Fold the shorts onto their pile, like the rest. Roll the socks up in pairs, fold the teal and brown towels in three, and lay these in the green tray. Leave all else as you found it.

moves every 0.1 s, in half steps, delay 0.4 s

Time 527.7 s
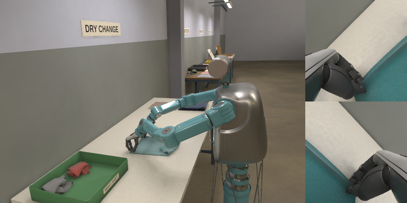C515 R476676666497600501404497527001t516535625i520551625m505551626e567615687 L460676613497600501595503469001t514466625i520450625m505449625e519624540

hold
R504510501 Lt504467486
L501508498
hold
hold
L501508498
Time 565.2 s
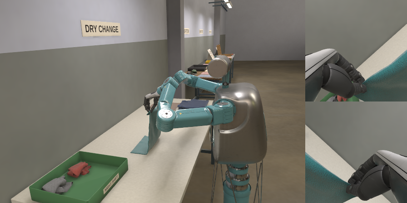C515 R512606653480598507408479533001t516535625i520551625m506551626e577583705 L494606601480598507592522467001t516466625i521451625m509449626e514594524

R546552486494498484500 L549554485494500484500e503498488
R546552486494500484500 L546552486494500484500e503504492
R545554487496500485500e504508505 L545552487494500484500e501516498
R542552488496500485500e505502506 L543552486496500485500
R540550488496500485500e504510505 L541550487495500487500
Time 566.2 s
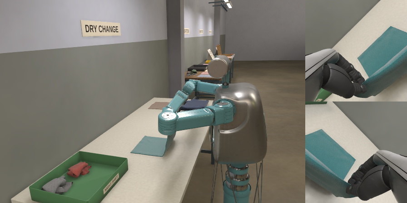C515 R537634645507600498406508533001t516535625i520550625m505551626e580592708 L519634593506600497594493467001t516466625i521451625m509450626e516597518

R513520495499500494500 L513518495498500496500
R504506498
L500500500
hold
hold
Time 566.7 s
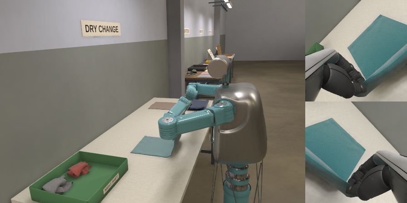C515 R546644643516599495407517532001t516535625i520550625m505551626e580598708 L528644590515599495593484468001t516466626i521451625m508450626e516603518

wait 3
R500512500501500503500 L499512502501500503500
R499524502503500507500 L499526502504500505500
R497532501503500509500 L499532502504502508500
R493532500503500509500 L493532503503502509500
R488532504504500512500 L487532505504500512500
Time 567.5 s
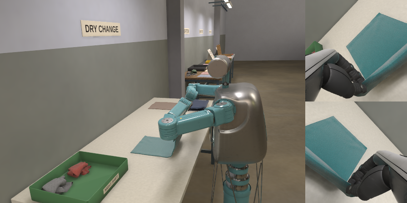C515 R547645642516598494407517532001t516535625i520550625m505551626e580598708 L529645590516599494593483468001t515466626i521451625m508450626e516603518

R481532506505500518500 L481532506506500516500
R474532509508500520500 L474532509508500520500
R470530511508502520500 L470532511507500522500
R468530512506502519500e501514498 L468532512506500519500
R470532511506500519500e503514499 L469530510506502519500e505514496
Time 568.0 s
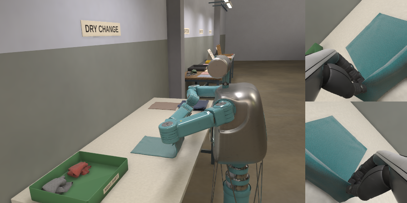C515 R545652643510599497406510532001t516535625i520550625m505551626e581603708 L527652591510599497594490467001t516466625i521451625m508450626e518608517

R472530510506500519500e504516498 L470530508506500519500e502512497
R474530509505500518500 L474530509506500516500
R477532509504500515500 L479532510507500515500
R483532508504500515500 L484532506507500515500
R488530504505500513500 L488530504505500513500
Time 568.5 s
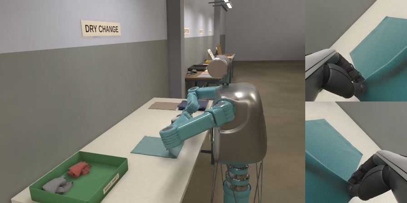C515 R537660646493600503406492533001t516535625i520551625m505551626e581608707 L519660594493600503594508467001t516466625i521451625m509450626e519614516

R493524503504500512500 L492524504504500512500
R496516502 L496516502
hold
hold
hold
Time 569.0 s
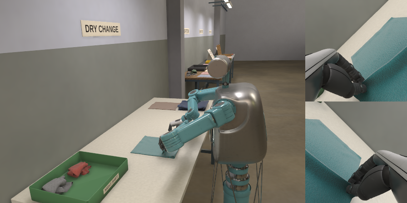C515 R531668648478597508408477532001t516535625i520551625m505551626e582614706 L513668596478597508592523468001t516466625i521451625m509449626e521619516

hold
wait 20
R500500500504500508500 L500500500502500508500
R500502500506500516500 L500502500506500516500
R501504498507500522500e497514491 L501504498507500522500
R501504498509500526500 L501504498507500525500
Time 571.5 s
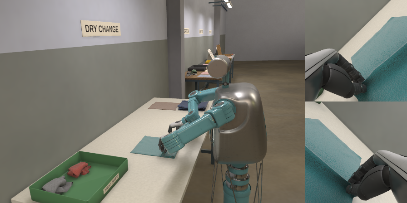C515 R530671648474596509409473532001t516535625i520551625m506551626e582616706 L512671597474596509591527468001t516466625i521451625m509449626e521620516

R500504500511500527500 L500504500509500526500
R502506501509500526500 L500506500509500526500e507520505
R503506499507500525500 L502504501509502523500
R503504499506500519500 L503504499508502520500
R500502500505500511500 L501504498504500512500
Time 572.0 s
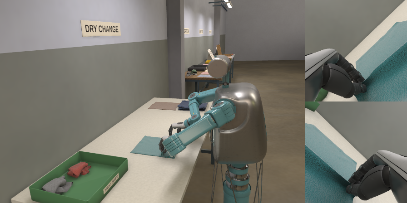C515 R529671648460591514414458530001t516535625i520551626m506551626e582619704 L511671597461591514586542470001t516466625i521450625m509449627e523624516

hold
hold
hold
hold
hold
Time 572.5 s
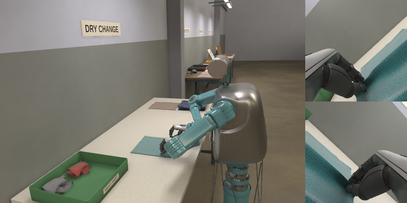C515 R529672648444581520424441526001t516536625i520551626m506551626e582624701 L511672597445581520576559473001t516465625i521450625m509449627e525629517

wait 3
R497498501t503528488i499482491m499490494 L497498501t503469487i498518492m496511494
R496498502t501514494i500496497m499501497 L494498501t501484494i499504498m496501497
R496498502t500492499i501514500m499514499e496492499 L494498501t500506499i500485501m497486499
R496496502t500482501i501520501m500525501 L494498501t501516499i501477501m499479500
R494496501t500479501i500517500m500521500 L496496502t501519499i500475498m499482499
R494496501t500487500i500514499m500511499 L496496502t500513500i500484498m499487499
Rt500496500i500506499m500502499 L496496502t500505500i500494499m500494499
R497498501 L494496501
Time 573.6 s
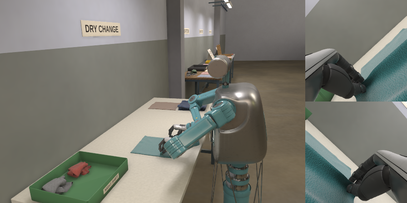C515 R529672649445581520424441526002t515537624i521553626m504554625e581623701 L510672597445581519576559473002t514466625i520450626m505447626e525628517

R496496502
R496496502 L496496502
R496496502 L496496502t500499500
R494498501 L496496502
R494498501 L494498501
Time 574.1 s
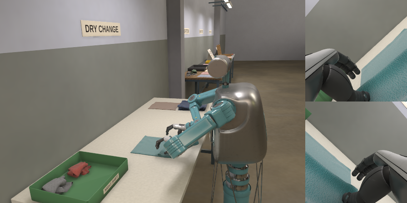C515 R527671649445581520424441526042t515518625i521575625m504576625e581622701 L509671597445581519576559473043t515482624i521424625m504424625e524627517

R496496502 L494498501
R496496502 L496496499
R497496501 L497496501
R497498501
L499500502
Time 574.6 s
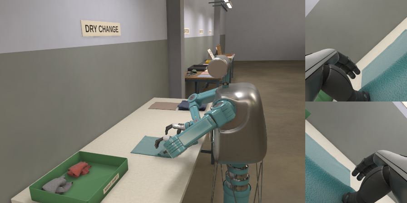C515 R526670650445581520424441526042t515518625i521575625m504575625e581621702 L508670598445581520576559473042t515482624i521424625m504424625e524627517

hold
hold
R497500501496500492500t500505499i500498500m500497500 L499500502498500492500t500498500i500502500m500502500
R496500499492500483500i500496500m500495500 L497500501494500484500t500496500i500504500m500505500e490482500
R494500501491500477500t500502500i500501500m501500500 L494500501491500477500i500504500
R493502503491500474500t500508499i500497500m500499500e498474511 L494502501489500473500i500501500m500501500
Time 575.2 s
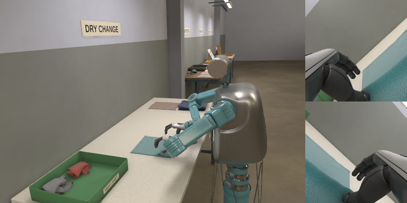C515 R525669650445581520424441526042t515518625i521575625m504575625e581621702 L507669598445581519576559473042t515482624i521424625m504424625e524626517

R493504503489500470500t499500500i500499500m500499500 L496504502492500470500t500489498i500506499m500502499
R494504501488500468500t500505499i500496499m500497499 L496506502490500469500t500499500i500501500m500501500
R494508501488500468500t501511497i500491498m500494498 L494508501488498468500t500492498i500506499m500504499
R494510501490500469500t500500501i500500501m500499500 L494508501488500468500t500504501i500498501m500500501
R494512501490500469500t499495501i500502501m500501501 L496510502490500469500e491476503
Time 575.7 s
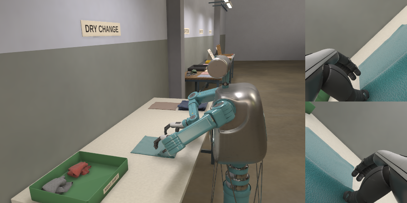C515 R525670650458589515416455530035t516523624i521573625m504573625e581617704 L507670598458589515584545470035t516478624i521428625m504428625e522622516

R496512502490500472500t499492502 L497512501490500472500
R497512501490500476500 L497514501493500475500i500499500
R497512501492500480500e496486502 L497514501495500479500
R500508500496500488500e496490499 L499508502496500488500t500501500
R500502500 L500502500
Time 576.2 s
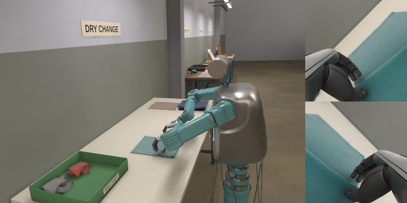C515 R524673650485599505407485533027t515527624i521569625m504570625e581612706 L507672598485599505593516467029t515475624i521430625m504430625e520617517

hold
hold
Rt500499500 Lt500502500
hold
Lt499502500
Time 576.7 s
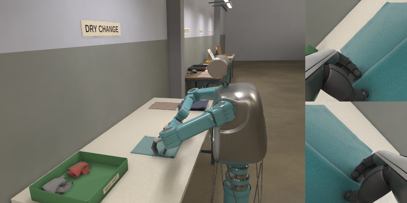C515 R525675650500600500406500533032t515523625i521571625m504571625e580610706 L507675598500600500594500467032t515476624i521429625m504429625e519615518

L499502497
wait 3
Rt500505500i500496500m500495500 L502500501t500496500i500505500m500505500
R503502499 L504500501498500499500
R504502498t500505500i500496500m500495500 Lt500496500i500505500m500505500
R504500498t500505500i500496500m500495500 L503500499t500496500i500505500m500505500
R503500499t500505500i500496500m500495500 L503500499t500496500i500505500m500505500
R503500499t500505500i500496500m500495500 L504500498t500496500i500505500m500506500
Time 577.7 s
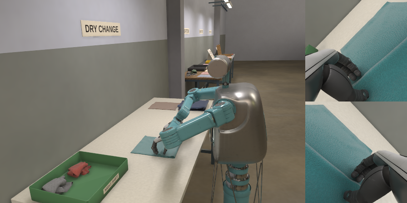C515 R525675650500600500406500533031t515524624i521570625m504570625e580610706 L507675598500600500594500467032t515477624i521430625m504430626e519615517

R504500498t500505500i500495500m500495500 Lt500496500i500505500m500506500
R504500498t500505500i500495500m500495500 L503500499t500496500i500505500m500506500
R504500498t500505500i500495500m500495500 L503500499t500495500i500506500m500506499
Rt500506500i500495500m500495500 L506500499t500495500i500506500m500507499
R504500501t500506500i500494500m500494500 Lt500494500i500506500
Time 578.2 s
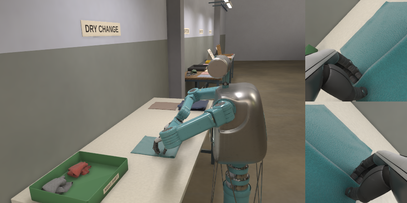C515 R526675649500600500406500534016t515531625i521563625m504561625e580611706 L508675598501600500594499467018t515472624i521438625m504439626e519615518

Rt500508499i500494499m500494499 L504502498t500494499i500507499m500506499
R503502499i500492499m500493499 Lt500493499i500508498m500506499
Rt500505499i500492499m500492499 Lt500497499i500508498m500507499
Rt501511497i499494498m500495498 L500502500t501492498i499507498m500504498
Rt502524492i498486494m501492495 Lt502480494i498513495m500507496
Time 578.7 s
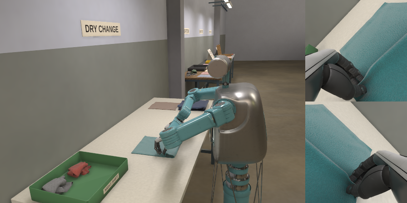C515 R526675649500600500406500533006t515535626i521558626m504555626e581611706 L509675597500600500594499467007t515468625i521445626m504446626e519615517

Rt504536486i497480491m501488493 Lt503469488i497520491m501510494
Rt505538484i498480490m501487493 Lt504468486i497521490m501512493
Ri497481490 Lt504468486
Rt504537484m504487493 Li497521490
hold
